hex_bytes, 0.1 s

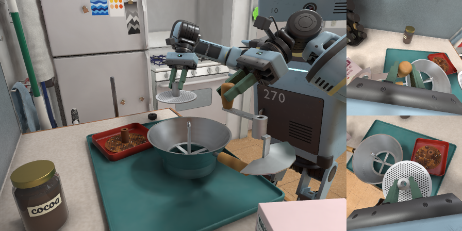R 3 228 851, -25 84 -47, -89 -1 46, 27. L 114 156 514, -79 58 -20, -24 1 97, 29. Base. Camera 439, -1 37 93, 100 3 0

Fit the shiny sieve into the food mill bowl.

8C075487D8077EE7DBFF8800800800800800800FF6800800800
